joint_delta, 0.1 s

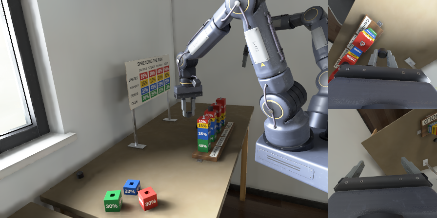R joints 10 30 10 61 -24 79 -8, 578 -330 325, 17 2 -99, -11 99 0, 110. L joints 1 12 -14 110 -20 55 -24, 391 327 196, 1 0 -100, 37 93 0, 25. Torso joints 535. Base. Camera -318 910 493, 80 -52 -29, -56 -83 -6

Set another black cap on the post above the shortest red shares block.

R500500500499500500500500 L443444511558481525650489 B500500500
